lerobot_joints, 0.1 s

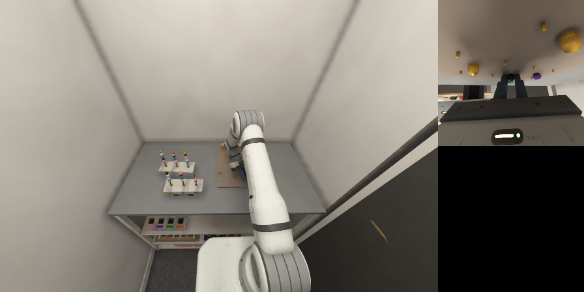R joints -6 60 90 -20 77 -13, 502 -29 873, -63 -39 -67, 52 -85 0, 14. Torso joints 581. Base. Camera 6 148 1617, 72 -2 -69, -3 -100 0
{"j1.pos": -5.7, "j2.pos": 59.5, "j3.pos": 89.6, "j4.pos": -19.5, "j5.pos": 76.6, "j6.pos": -13.1, "grip.pos": 13, "t1.pos": 580.9, "forward.pos": 0.0, "left.pos": 0.0, "turn_left.pos": 0.0}

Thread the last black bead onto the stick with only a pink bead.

{"j1.pos": -5.8, "j2.pos": 57.4, "j3.pos": 90.8, "j4.pos": -19.3, "j5.pos": 77.1, "j6.pos": -13.4, "grip.pos": 11, "t1.pos": 581.0, "forward.pos": -0.1, "left.pos": 0.0, "turn_left.pos": 0.0}
